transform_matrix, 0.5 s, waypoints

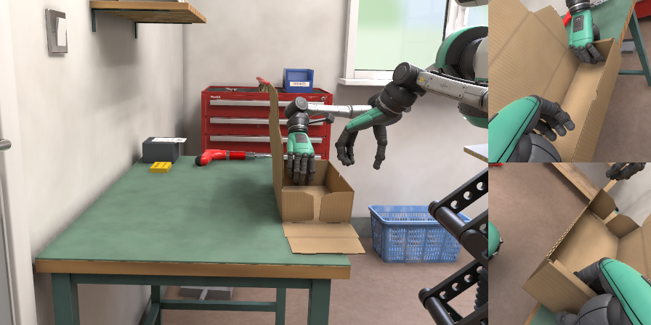R 515 -134 803, 1 -1 -100, -13 99 -1, 3, tips 17 37 124, 26 55 124, 3 54 126, -12 54 120, -27 54 109. L 401 118 918, -1 1 -100, -79 61 1, 50, tips 15 -14 124, 21 -79 126, 4 -80 125, -12 -79 122, -28 -82 110. Base. Camera 624 1189 1152, 5 -97 -22, -100 -6 2
right matrix: -0.991 -0.133 0.008 0.515 -0.133 0.991 -0.005 -0.134 -0.007 -0.006 -1.000 0.803; gripper: 0.003; thumb: 0.017 0.037 0.124; index: 0.026 0.055 0.124; middle: 0.003 0.054 0.126; ring: -0.012 0.054 0.120; little: -0.027 0.054 0.109
left matrix: -0.611 -0.792 -0.007 0.401 -0.792 0.611 0.010 0.118 -0.004 0.012 -1.000 0.918; gripper: 0.050; thumb: 0.015 -0.014 0.124; index: 0.021 -0.079 0.126; middle: 0.004 -0.080 0.125; ring: -0.012 -0.079 0.122; little: -0.028 -0.082 0.110
base: 0.000 0.000 0.000

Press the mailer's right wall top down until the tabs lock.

right matrix: -0.991 -0.134 0.007 0.507 -0.135 0.991 -0.005 -0.135 -0.007 -0.006 -1.000 0.804; gripper: 0.000; thumb: 0.018 0.070 0.107; index: 0.019 0.038 0.116; middle: 0.005 0.042 0.120; ring: -0.012 0.052 0.119
left matrix: -0.755 -0.656 -0.004 0.385 -0.656 0.755 0.009 0.206 -0.003 0.009 -1.000 0.917; middle: 0.004 -0.079 0.126; ring: -0.012 -0.080 0.122; little: -0.028 -0.081 0.110
